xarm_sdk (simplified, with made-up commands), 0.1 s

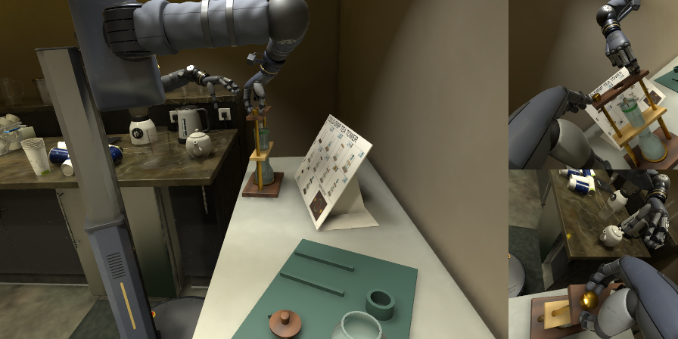R 431 -17 1183, 0 0 -100, -35 93 0, 31, tips 15 24 124, 23 69 125, 6 70 125, -10 40 66, -22 39 60. L 405 255 1191, 20 -52 -83, -53 65 -54, 96, tips 15 12 123, 21 -106 124, 4 -106 125, -13 -107 122, -28 -104 102. Camera 27 -992 1383, 34 86 -37, 92 -39 -7
right.set_servo_cartesian([431.1, -16.8, 1182.8, 180.0, -0.1, -159.2])
right.set_gripper_position(273)
right.move_thumb(14.8, 23.7, 124.2)
right.move_index(23.4, 69.4, 125.4)
right.move_middle(6.3, 69.6, 124.9)
right.move_ring(-9.8, 40.1, 66.0)
right.move_little(-21.7, 38.7, 59.7)
left.set_servo_cartesian([405.1, 255.3, 1191.3, -146.8, -8.4, -146.1])
left.set_gripper_position(850)
left.move_thumb(15.1, 12.0, 123.1)
left.move_index(21.1, -105.7, 124.2)
left.move_middle(4.0, -106.2, 125.3)
left.move_ring(-12.5, -106.9, 121.5)
left.move_little(-28.1, -104.4, 102.2)

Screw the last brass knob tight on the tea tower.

right.set_servo_cartesian([430.9, -16.0, 1182.7, 180.5, -0.1, -131.2])
right.move_thumb(15.4, 23.3, 124.3)
right.move_index(23.3, 69.1, 125.3)
right.move_middle(6.3, 68.8, 124.8)
right.move_ring(-9.9, 40.1, 66.1)
right.move_little(-21.5, 38.6, 59.7)
left.set_servo_cartesian([405.3, 256.1, 1190.6, -146.8, -8.5, -146.1])
